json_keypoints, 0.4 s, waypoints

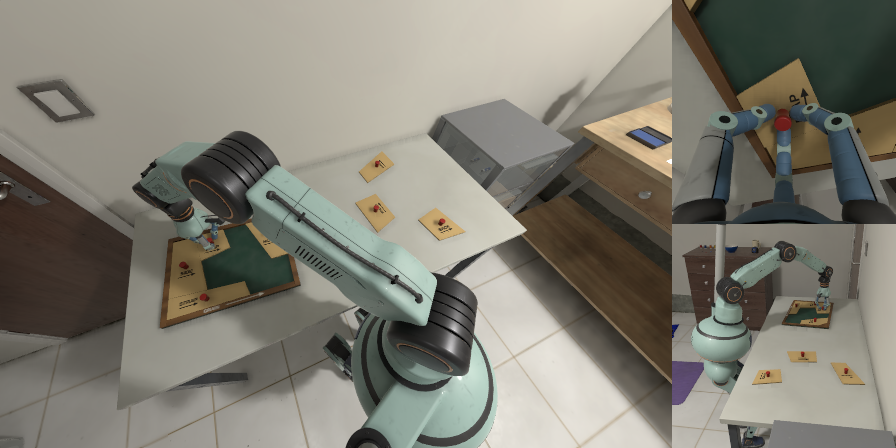R 577 214 30, -1 1 -100, -32 95 1, 21, tips 0 -20 146, 15 8 147, -16 9 146. Base. Camera 25 161 680, 40 -38 -83, -69 -72 0
{"arm": {"points": [577.6, 212.7, 150.0, 583.1, 194.1, 29.8, 570.0, 233.0, 30.2], "thumb": [0.0, -20.1, 146.4], "index": [14.7, 8.4, 146.6], "middle": [-16.2, 9.2, 146.3]}, "base": [0.0, 0.0, 0.000]}

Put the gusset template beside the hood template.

{"arm": {"points": [577.7, 211.1, 179.5, 585.1, 186.8, 59.3, 568.1, 237.1, 59.8], "thumb": [0.0, -24.1, 146.4], "index": [21.7, 12.4, 146.6], "middle": [-21.2, 12.2, 146.3]}}
